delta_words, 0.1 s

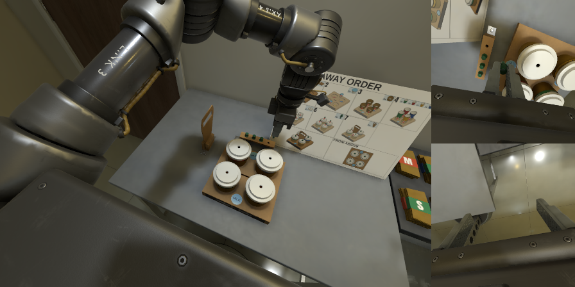R 578 318 -4, 0 100 0, 92 0 -39, 110. L 196 425 375, 0 100 1, -31 1 -95, 12. Base. Head 23 53. Camera 1378, 0 80 61, 100 0 0

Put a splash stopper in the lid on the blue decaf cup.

R right 0 tipaway 0 L left 12 up 13 near 43 tipaway 0 close 4 B500500500
